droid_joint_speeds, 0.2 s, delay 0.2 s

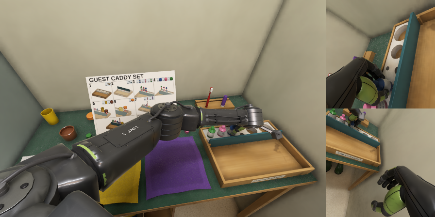R joints 2 54 24 126 64 -94 5, 386 -382 195, -1 -2 -100, 97 24 -1, 42, tips 15 18 124, 21 75 125, 4 75 125, -12 76 122, -28 78 109. L joints 74 -4 -87 48 35 -67 56, 649 -28 72, 6 20 -98, -100 8 -5, 25, tips 16 -25 124, 21 -65 126, 4 -66 125, -12 -60 122, -28 -61 109. Torso joints 433. Base. Head 30 42. Camera 95 39 609, 64 37 -67, 50 -87 0

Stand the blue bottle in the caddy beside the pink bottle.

[0.00, 0.00, 0.00, 0.00, 0.00, 0.00, 0.00, 0.56, 0.000, 0.000, 0.000, 0.000, 0.000, 0.000, 0.000, 0.000, 0.000, 0.000, 0.000, 0.000, 0.000, 0.000, 0.000, 0.00, 0.00, 0.00, 0.00, 0.00, 0.00, 0.00, 0.72, 0.000, 0.041, 0.005, 0.000, -0.030, 0.005, 0.000, -0.021, 0.001, 0.000, -0.010, 0.000, 0.000, -0.010, 0.000, 0.000, 0.000, 0.000, 0.00, 0.00, 0.00]
